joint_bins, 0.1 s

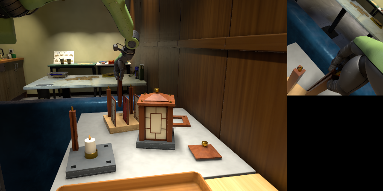R joints -51 114 89 39 67, 427 -409 235, 1 5 -100, 52 85 4, 15, tips 15 33 124, 24 62 125, 6 63 125, -10 42 56. Torso joints 809. Base. Camera -427 -1021 402, 85 47 -25, 48 -88 0

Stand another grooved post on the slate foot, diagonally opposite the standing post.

130 129 121 144 125 2 128 128 128 128 128 128 128 128 128 128 128 128 132 128 128 128
